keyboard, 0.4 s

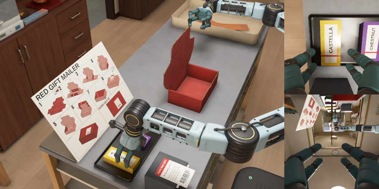R 249 658 1312, -48 0 -88, 88 0 -48, 42, tips 18 -29 131, 19 29 131, -19 29 131, -19 -29 131. L -58 855 691, -16 98 9, 48 0 88, 68, tips 19 42 131, 19 -43 131, -19 -42 131, -19 42 131. Base. Camera 1764, -1 64 77, 100 1 0

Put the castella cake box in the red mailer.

L> f26 x1
